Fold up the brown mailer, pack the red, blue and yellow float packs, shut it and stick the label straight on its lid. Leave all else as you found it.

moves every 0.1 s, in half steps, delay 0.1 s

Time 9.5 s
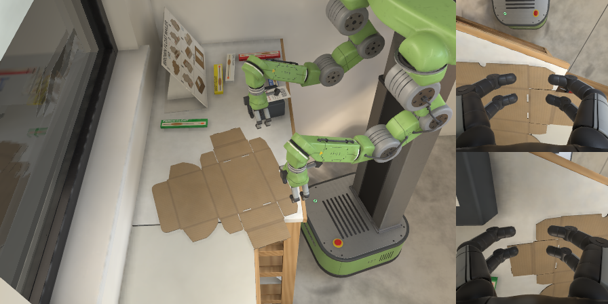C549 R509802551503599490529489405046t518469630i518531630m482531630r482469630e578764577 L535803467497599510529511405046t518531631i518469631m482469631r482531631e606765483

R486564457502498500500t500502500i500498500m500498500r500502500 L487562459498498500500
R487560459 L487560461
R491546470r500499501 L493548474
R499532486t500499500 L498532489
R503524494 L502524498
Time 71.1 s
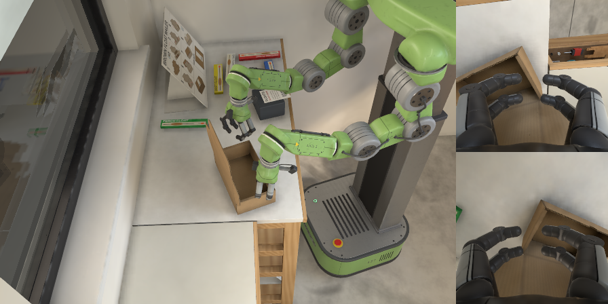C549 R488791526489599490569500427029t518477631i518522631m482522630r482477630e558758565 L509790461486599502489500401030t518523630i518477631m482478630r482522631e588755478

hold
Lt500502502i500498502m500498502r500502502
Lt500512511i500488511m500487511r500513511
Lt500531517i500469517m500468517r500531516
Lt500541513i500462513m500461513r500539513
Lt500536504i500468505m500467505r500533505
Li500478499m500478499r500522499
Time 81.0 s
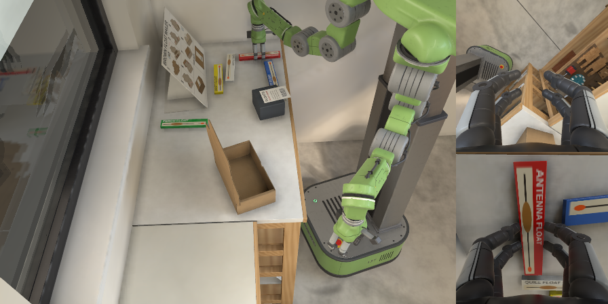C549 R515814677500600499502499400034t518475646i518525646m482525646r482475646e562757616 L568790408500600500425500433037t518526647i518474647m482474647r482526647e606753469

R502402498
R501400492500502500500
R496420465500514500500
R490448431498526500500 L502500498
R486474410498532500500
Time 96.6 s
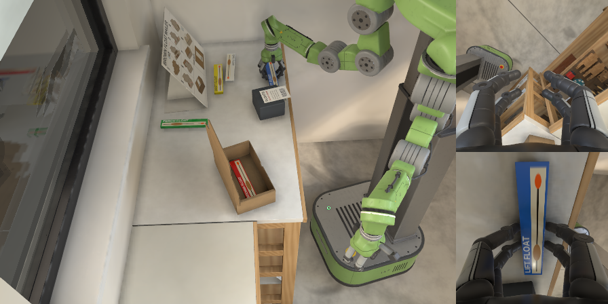C549 R528817640500600500600500509038t518475647i518529646m482528647r482474647e584756587 L577790396500600500423500436037t518526647i518474647m482474647r482526647e618753456

Rt500507498i500491498m500490498r500508498
Rt500511496i500485496m500483495r500514495
Rt500512496i500483495m500482495r500516495
hold
Ri500484496
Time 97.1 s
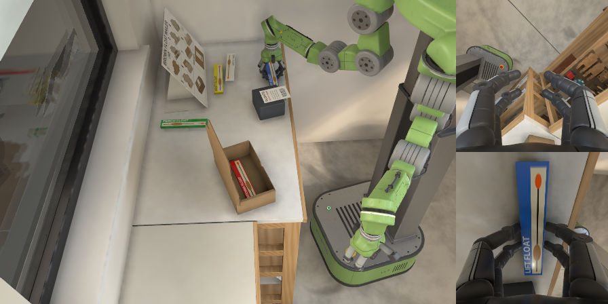C549 R528817640500600500600500509034t518477646i518527646m482527646r482476646e584756587 L577790396500600500423500436037t518526647i518474647m482474647r482526647e618753456

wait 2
R502464500
R502426500
R502402500
R501400494
R496420465
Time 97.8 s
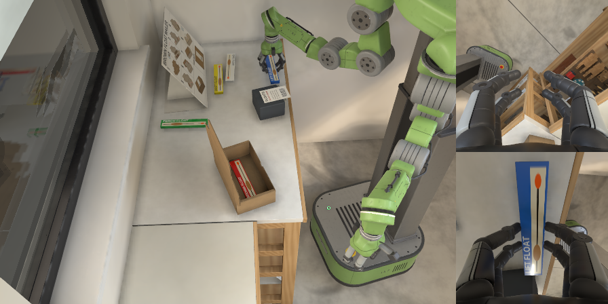C549 R528801639499600500600501509034t518477646i518527646m482526646r482476646e584749587 L577790396500600500423500436037t518526647i518474647m482474647r482526647e618753456

R488446433498496498500e504490476
R484472412e508508467
R482490401500496500500e515512462
R482498397e517510462
R482498397498496500500
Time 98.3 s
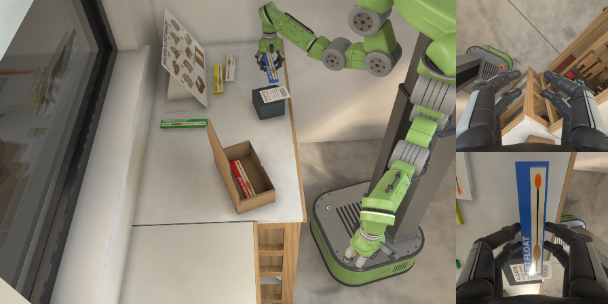C549 R524792618499600501599500512034t518477646i518527646m482526646r482476646e588750578 L577790396500600500423500436037t518526647i518474647m482474647r482526647e618753456

R483498395
R480500397498496500500
R480500397
R480498397498496500500
R482498397
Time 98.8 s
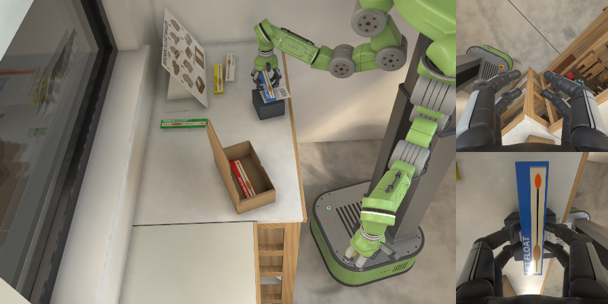C549 R518792590500600501599500515034t518477646i518527646m482526646r482476646e590752572 L577790396500600500423500436037t518526647i518474647m482474647r482526647e618753456

R482498397498496502500
R482500397498496502500
R482500397498496500500
R480498397
R480498397498496502500
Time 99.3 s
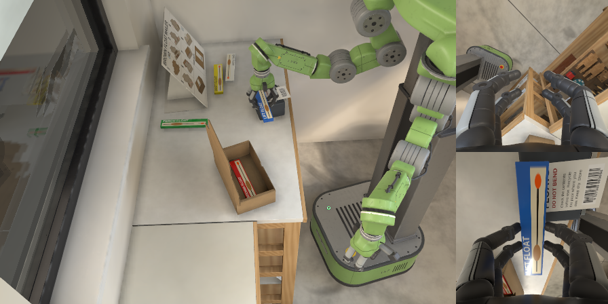C549 R514792565500600501598500518034t518477646i518527646m482526646r482476646e587753568 L577790396500600500423500436037t518526647i518474647m482474647r482526647e618753456

R482498397498496502500e472490473
R482498397498496502500e471486470
R482498397498496502500e466494465
R482498397
R480496399498498502500
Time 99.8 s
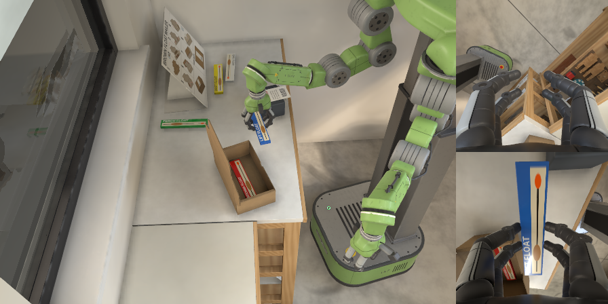C549 R508792536500600501598500522034t518477646i518527646m482526646r482476646e578751560 L577790396500600500423500436037t518526647i518474647m482474647r482526647e618753456

R480498399498496502500
R480498397498496502500
R482496397498496502500
R483496403498496502500
R484498412
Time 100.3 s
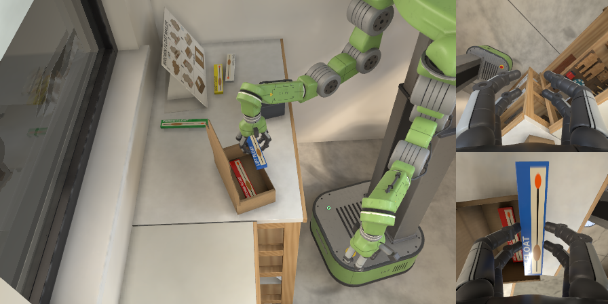C549 R503792508501600501597499525034t518477646i518527646m482526646r482476646e566749546 L577790396500600500423500436037t518526647i518474647m482474647r482526647e618753456

R485498424498498502500
R489496439
R494496466497498504500
R498496489
hold
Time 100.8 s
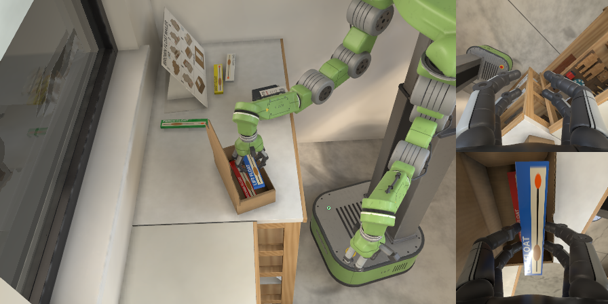C549 R499792489500600500596500527034t518477646i518527646m482526646r482476646e559746534 L577790396500600500423500436037t518526647i518474647m482474647r482526647e618753456

hold
hold
hold
hold
R501498504
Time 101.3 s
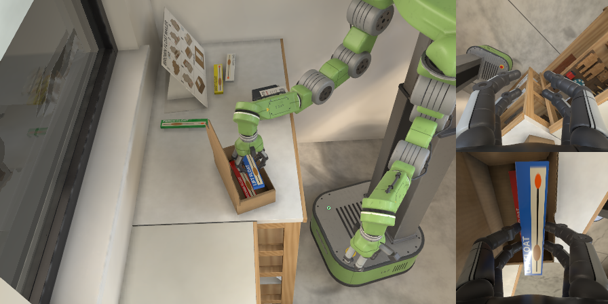C549 R499792489499600500596501527034t518477646i518527646m482526646r482476646e560746535 L577790396500600500423500436037t518526647i518474647m482474647r482526647e618753456

hold
hold
hold
B500499501
B504491506
B510479515
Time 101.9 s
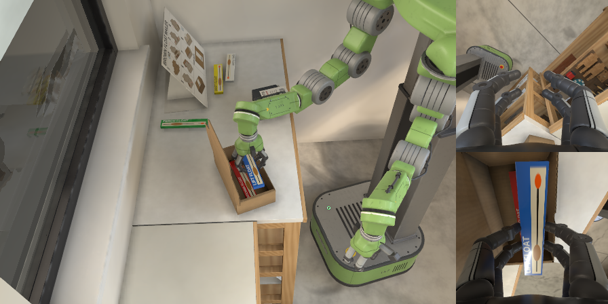C549 R499792489499600500596501527034t518477646i518527646m482526646r482476646e560746535 L577790396500600500423500436037t518526647i518474647m482474647r482526647e618753456

B514470521
B513470520
B509480513
hold
hold
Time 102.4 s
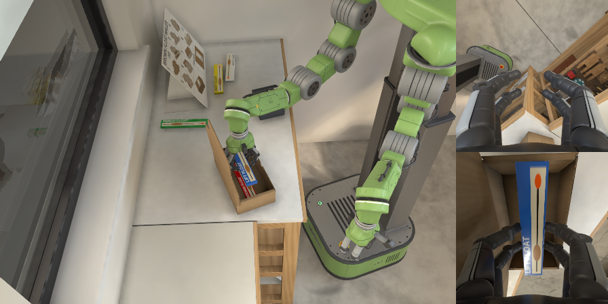C549 R491792494500600499595500533034t518477646i518527646m482526646r482476646e550746541 L575789405501600499427500432037t518526647i518474647m482474647r482526647e613753466

hold
hold
hold
hold
hold
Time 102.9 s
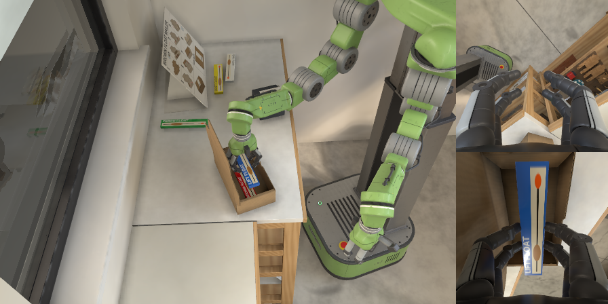C549 R493791490499600500594501533034t518477646i518527646m482526646r482476646e550746540 L577790402500600500427500431037t518526647i518474647m482474647r482526647e614753466

hold
hold
hold
R505532497
R503566496t500510497i500484495
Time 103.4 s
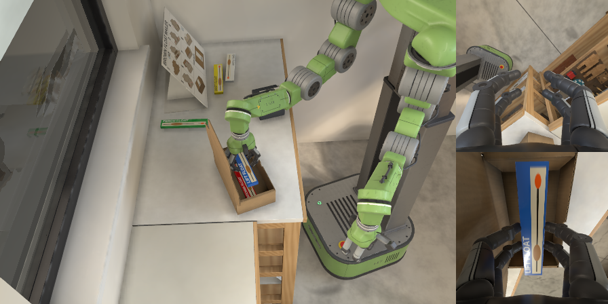C549 R492792491499600500594501533034t518477646i518527646m482526646r482476646e550747541 L577790403500600500427500432037t518526647i518474647m482474647r482526647e614753466

R500578498
R500574500500500500500
R502562502
R504542503t500508498i500488497m500488497r500511497
R504520503t500503499i500496499m500496499r500504499
